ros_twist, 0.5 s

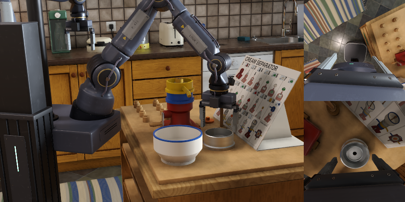R 102 -614 869, 0 0 -100, -25 -97 0, 110. L 374 50 1107, 0 0 -100, 0 -100 0, 110. Base. Camera -1249 -820 1328, 92 31 -26, 31 -95 -4

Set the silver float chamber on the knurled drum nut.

right_twist: {linear: {x: 0.000, y: -0.002, z: -0.063}, angular: {x: 0.00, y: 0.00, z: 0.00}}
right_gripper: {position: 0.110}
left_twist: {linear: {x: 0.000, y: 0.000, z: 0.000}, angular: {x: 0.00, y: 0.00, z: 0.00}}
left_gripper: {position: 0.110}
cmd_vel: {linear: {x: 0.000, y: 0.000}, angular: {z: 0.000}}
